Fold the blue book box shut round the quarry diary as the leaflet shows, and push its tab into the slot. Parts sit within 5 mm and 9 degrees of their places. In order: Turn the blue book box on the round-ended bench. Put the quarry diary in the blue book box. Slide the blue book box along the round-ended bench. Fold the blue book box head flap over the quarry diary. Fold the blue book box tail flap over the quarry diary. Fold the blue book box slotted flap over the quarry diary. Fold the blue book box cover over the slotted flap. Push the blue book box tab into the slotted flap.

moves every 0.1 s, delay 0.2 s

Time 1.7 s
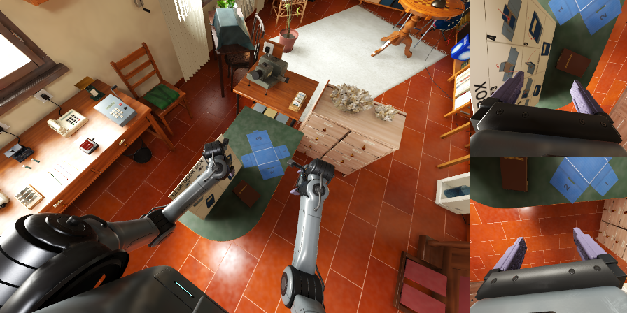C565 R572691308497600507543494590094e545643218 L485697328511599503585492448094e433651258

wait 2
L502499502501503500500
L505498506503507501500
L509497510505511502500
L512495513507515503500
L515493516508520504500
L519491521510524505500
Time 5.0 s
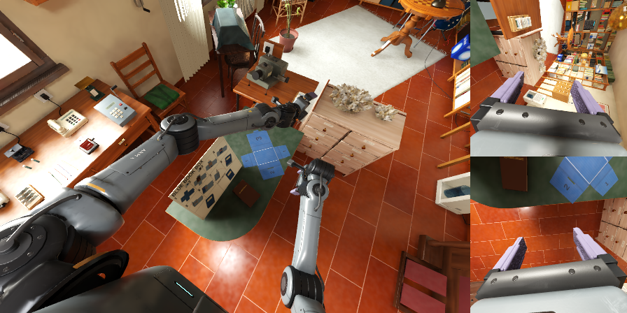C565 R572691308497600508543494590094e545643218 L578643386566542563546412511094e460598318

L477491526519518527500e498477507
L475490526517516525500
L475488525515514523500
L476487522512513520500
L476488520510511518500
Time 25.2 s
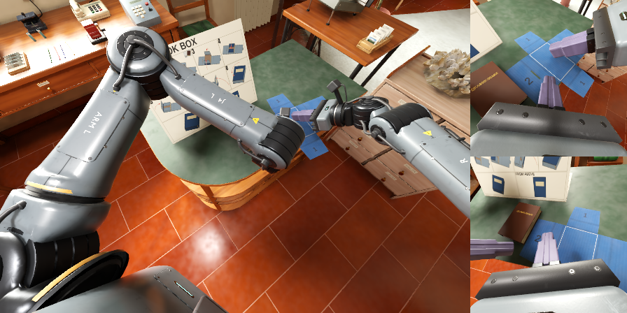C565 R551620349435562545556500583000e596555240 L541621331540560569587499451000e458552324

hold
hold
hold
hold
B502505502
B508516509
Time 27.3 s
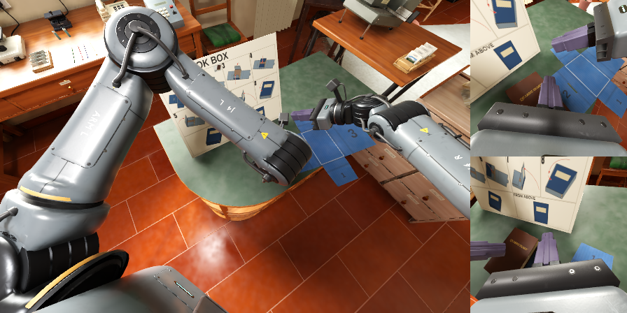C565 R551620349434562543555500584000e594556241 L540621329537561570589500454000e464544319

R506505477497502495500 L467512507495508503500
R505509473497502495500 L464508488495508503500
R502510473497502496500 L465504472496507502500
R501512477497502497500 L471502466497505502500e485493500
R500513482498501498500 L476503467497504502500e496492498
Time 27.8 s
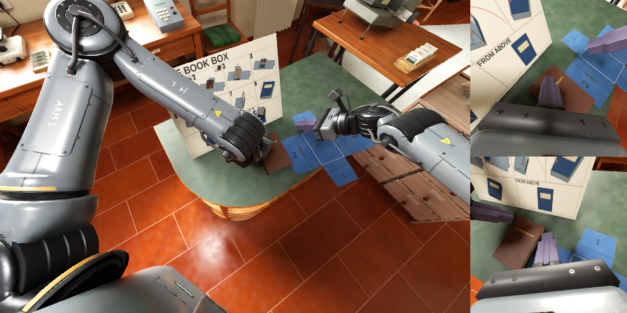C565 R554622338441569542558499582000e600550234 L524626331542568560582500443000e442542325

R500514487 L483506475498503501500
R499513492499500499500 L489508485499502501500
R499508496 L495506493
L499502498
hold
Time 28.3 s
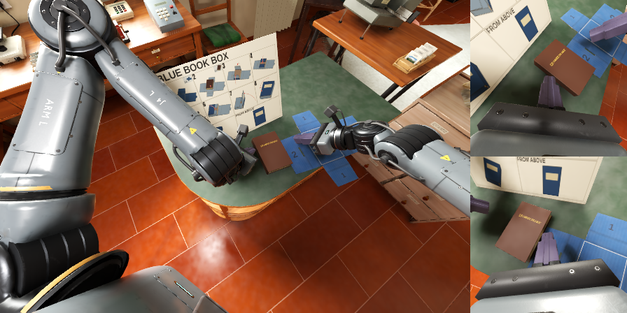C565 R554629330444572541559500581000e604550229 L513629317544571555578500437000e439541325

hold
R499508500 L501508500
R498516500500501500500 L503516501
R495523499 L505522502
R493525498 L507524503
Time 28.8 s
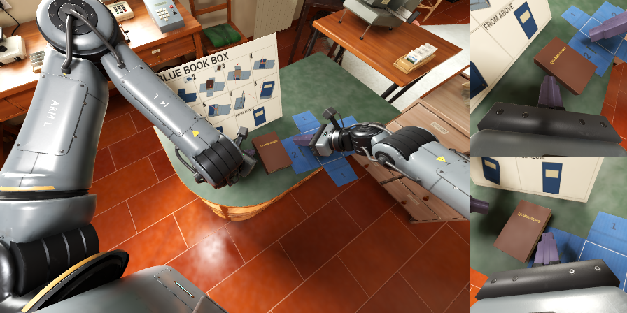C565 R553632330445572541559500580000e603551230 L514631317544571555578500437000e440542325

R493522497 L508522503
R493515497 L507516503500501500500
R493507498 L507508502
R493502498 L506502502
R493500498 L507499502
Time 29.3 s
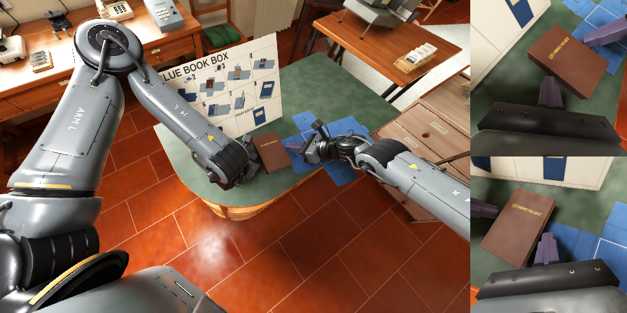C565 R550642329445572541560500580000e603557232 L518642319544571554578500437000e443551327

R494500498 L506499502
R494500498 L506499502
R495499498 L505498502e502496499
R497493498 L506493502
R500486500 L509485503
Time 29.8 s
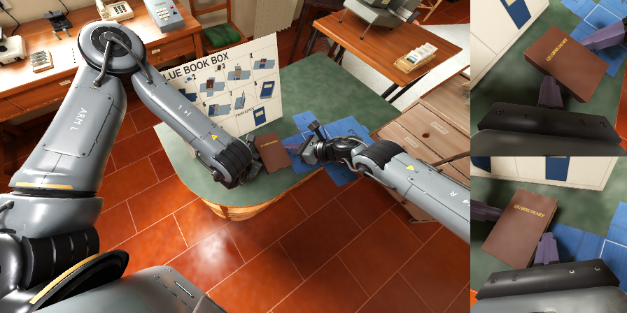C565 R548642329446573542561499579000e603557232 L519642319544572554578500437000e444552327

R505480502 L515478504
R511477503 L521475506
R518478505 L527478508
R523483506 L532482509
R526488507 L535486510
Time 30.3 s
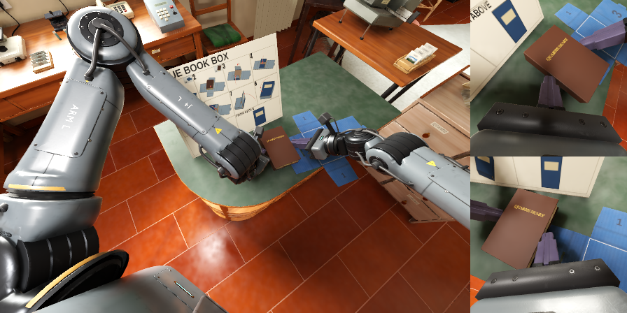C565 R553635330446573543561499579000e604553230 L524635320544572554578500437000e446547326

R527492507 L536490510
R527495507 L536493510e519498494
R526496507500498501500 L535494509
R521496506 L530493508
R515497505 L524494506
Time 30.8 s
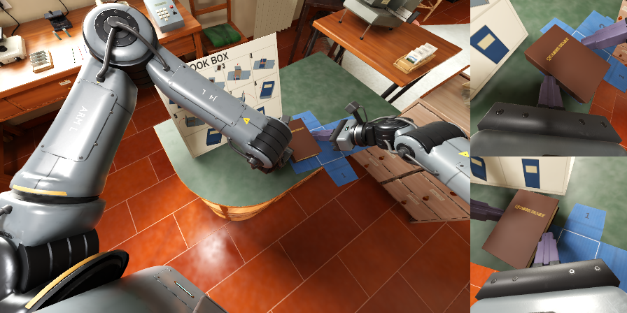C565 R571628334446573542561499579000e604551229 L542629326543572554578501437000e455544323

R506499502 L515496504500500498500
hold
hold
hold
hold
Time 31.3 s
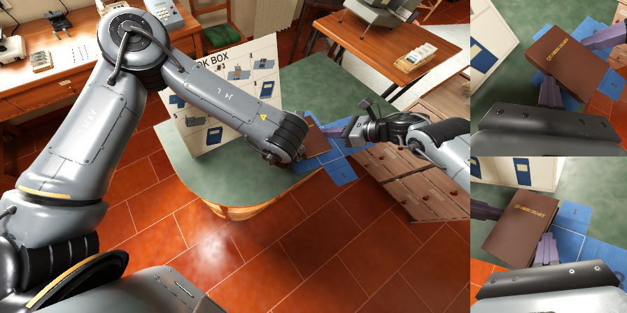C565 R579627336446573542561499579000e603552231 L550628327544572554578500437000e460545321

R503503501 L513502503
R513507502500498501500 L522505504500499499500
R522506503500497501500 L531504504
R528503504 L537502504
R529504503 L539501504
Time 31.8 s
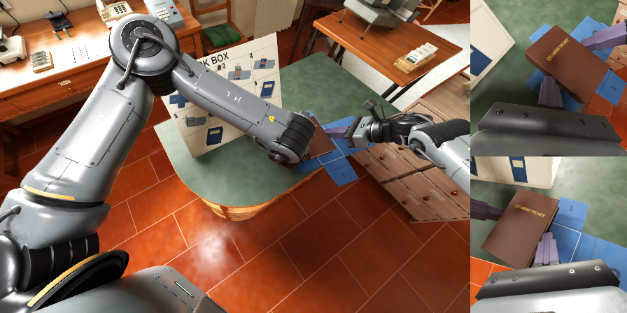C565 R584629337446573542560499580000e603554232 L555629328543572554578500438000e464546320

R527504502500498501500 L537502503501499499500
R519509501 L528506502
R510511501 L519508502
R500508501 L509505502
R496503500 L505500502
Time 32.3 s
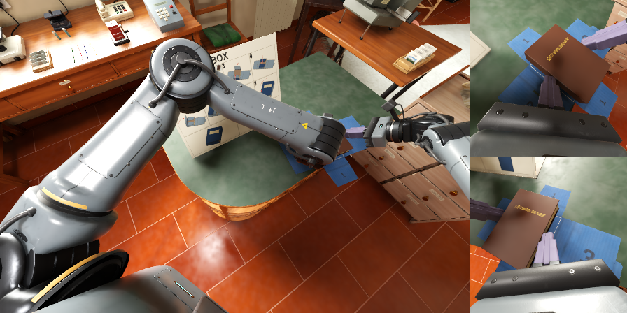C565 R599632339445572542559499580000e599561237 L570632329542572555579501439000e477551314

hold
hold
hold
hold
R494505499 L503504502
R494511500 L503509502
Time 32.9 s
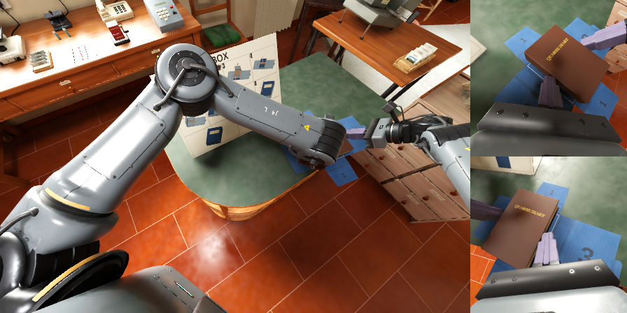C565 R601634339445572542560499580000e599563238 L572634329542572555579501439000e479553314

R494514500 L503511501
R494513499 L503511501e503505499
R495512499 L504510501e502505499
R495510500 L504508502e502504499
R496506500 L501504501
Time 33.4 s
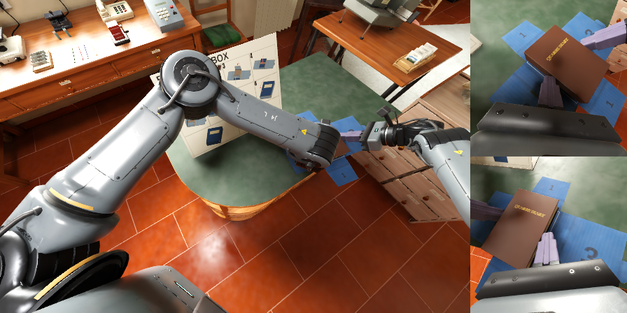C565 R601639339445572542560499580000e598566239 L572639329542572555579501439000e480556313

R499501501 L499499500
R504499503 L496497499
R507498503 L493497498
R505498502
L498499499
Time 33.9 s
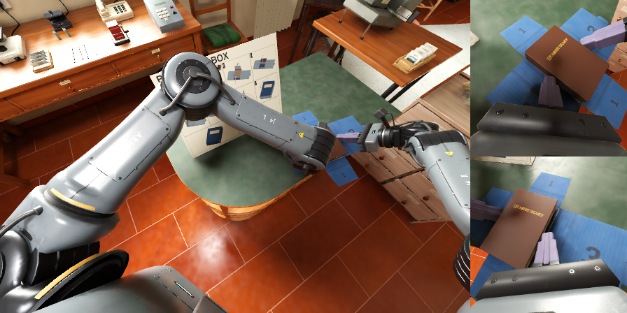C565 R601641340444572541559499581000e596570241 L571641329543572555579500439000e479556314

hold
hold
R503497499500504500500 L502489504500502500500
R506495498500509500500 L503478508500505499500
R509494496500513500500 L506475513500508499500
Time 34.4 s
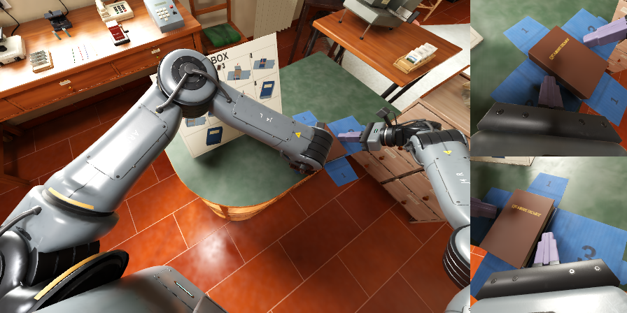C565 R603641340444572541558499581000e595571242 L570641329543571555579500439000e478556315

R508496493500516500500 L507478517500509500500
R507497491500517500500 L509482520500509500500
R506497491500517500500 L510487520500510500500
R505499490500517500500 L511491520501510499500
R505499490500517500500 L511494520501510499500
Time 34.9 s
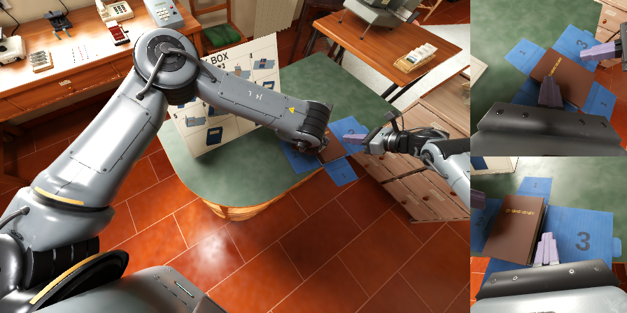C565 R606639337456572554577499564000e606563229 L573629336551571549570500428000e471549318

R505500489500517500500 L512497519500510500500
R504500490500517500500 L513499519500510500500
R504501489500518501500 L514501518500510499500
R503501489500518501500 L514502517500510499500e505506499
R503501488500517500500 L515505516500509499500e509508497
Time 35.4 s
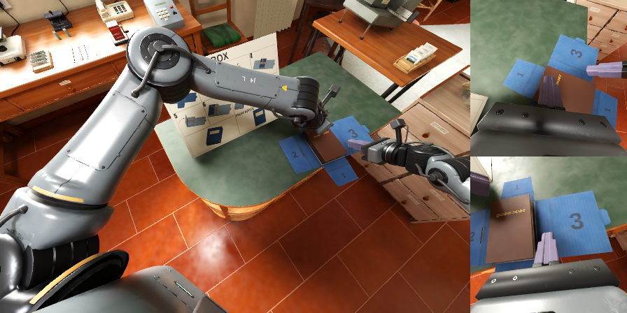C565 R609638332476572565594499535000e613561215 L580626347560570539554500416000e468550319

R503501489501517500500e504496488 L515507515500509499500
R503502489500517500500e503497490 L516510515500510500500
R502503489500517500500e502499494 L516513514501510500500
R501504489500517500500e502502495 L515518513501509499500
R500505489500516500500e501502497 L514522512500509499500
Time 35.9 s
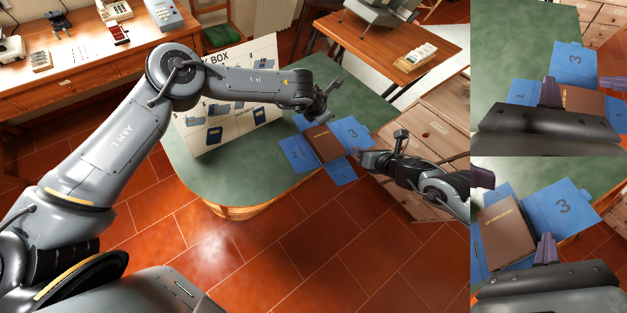C565 R611639325499572570600500502000e617560207 L588629356566570527538499407000e473556318

R499505491500512500500 L510521508500507499500
R499503495500508500500 L505519504500504499500
R499501498500504500500 L502510502
hold
L501499501501500500500
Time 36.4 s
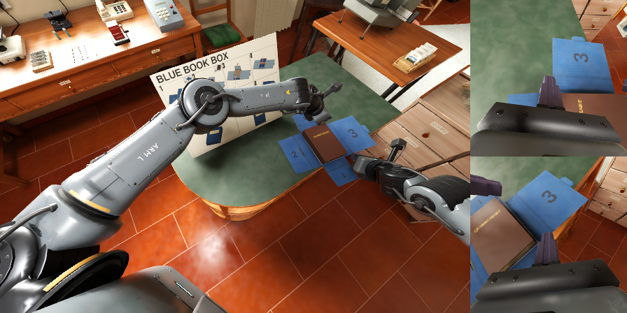C565 R611641320516571568597500477000e617561206 L594639361570569517524500403000e482569313

hold
hold
R498503500 L497504498
R496506501 L495507498
R496507501 L497507500
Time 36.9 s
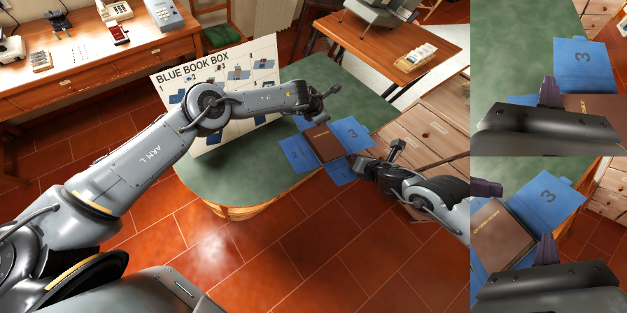C565 R611641320517571568597500475000e617561206 L595641362570569517523500403000e483570312

R500505501 L500505500
hold
hold
R500500500
hold
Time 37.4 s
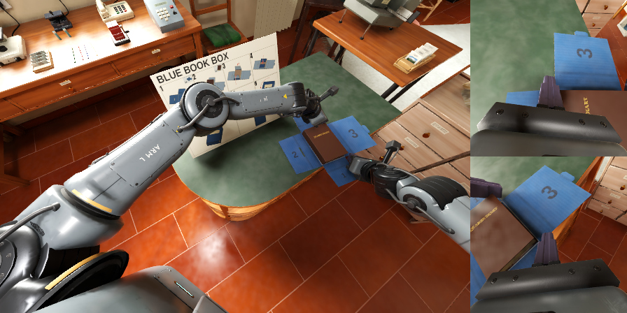C565 R610644321517571568597500475000e617562207 L594643361570569517524500403000e481571313

hold
R499500500 L499502498
R497500500 L498501497
R494500499 L494501495
R492500497 L491501494
R489500495500499500500 L487501494
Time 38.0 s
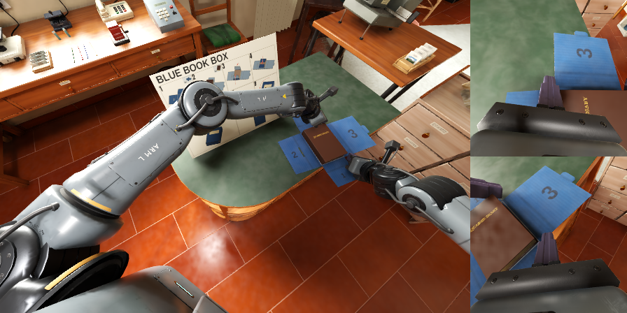C565 R610644321517571568597500475000e617562207 L593643361571569517524500403000e480570314

R487501494 L484501493499499500500
R485501493 L481502492
R482501492499499500500 L479501491
R480501491 L478502490
R480501490 L478502489
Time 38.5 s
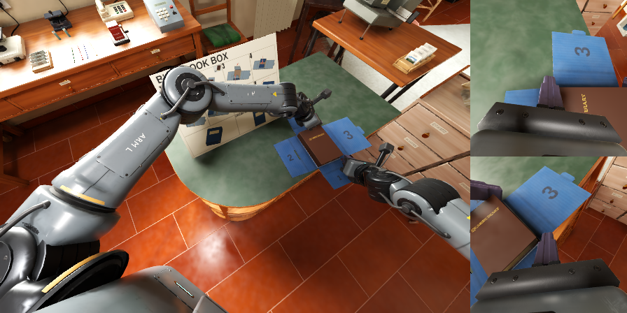C565 R604644319517571568597500476000e617562206 L587643358571569518525500403000e471566319

R482501491 L479502490500501501500
R484501492 L481502491
R486501493500501500500e499498502 L485502493
R489501494e499497502 L489502494500501500500
R494501497
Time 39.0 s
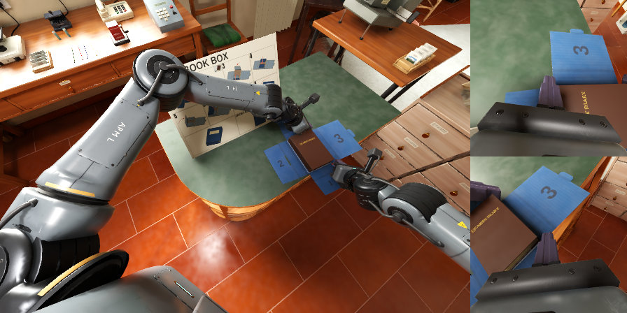C565 R594644314517572568597500477000e617562206 L575643352570569517524500403000e460561324

L497502499
hold
hold
R497501498 L496501498
R494501497 L494501497499501501500
